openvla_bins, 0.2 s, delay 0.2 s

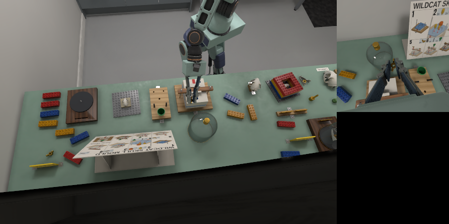R 115 -65 908, -1 91 42, -97 10 -24, 16. Base. Camera 1028, 3 -36 -93

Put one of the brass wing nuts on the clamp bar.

116 108 149 127 137 119 24 128 128 128
